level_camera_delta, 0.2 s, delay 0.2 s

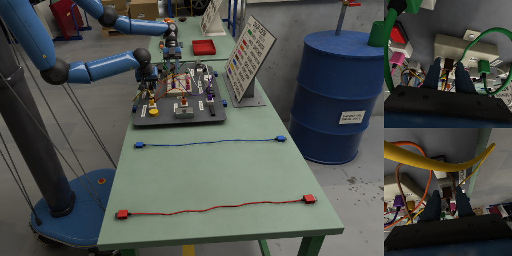R -223 557 1186, -3 82 57, -100 0 -5, 32. L -121 556 1337, 3 80 -60, 100 1 5, 32. Base. Camera 634, -2 56 83, 100 4 0

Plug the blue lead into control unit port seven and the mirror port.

R501487494499499499500 L501487506501501500500 B500500500
